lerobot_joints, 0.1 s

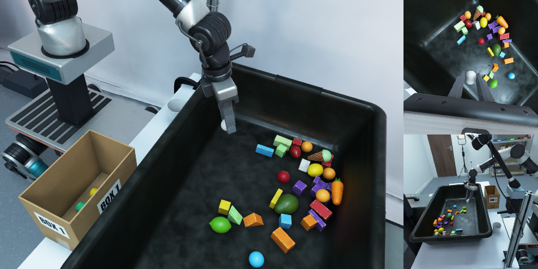R joints 20 42 15 79 -2 47 -49, 662 -73 795, 24 11 -96, 64 -76 7, 32. Torso joints 23. Camera 825 -665 1376, -26 64 -72, 90 43 6
{"j1.pos": 19.7, "j2.pos": 42.0, "j3.pos": 15.1, "j4.pos": 78.8, "j5.pos": -1.9, "j6.pos": 47.3, "j7.pos": -49.0, "grip.pos": 25, "t1.pos": 23.3}

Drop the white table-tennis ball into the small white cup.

{"j1.pos": 17.2, "j2.pos": 32.4, "j3.pos": 14.8, "j4.pos": 90.3, "j5.pos": -1.3, "j6.pos": 47.0, "j7.pos": -43.1, "grip.pos": 22, "t1.pos": 23.2}
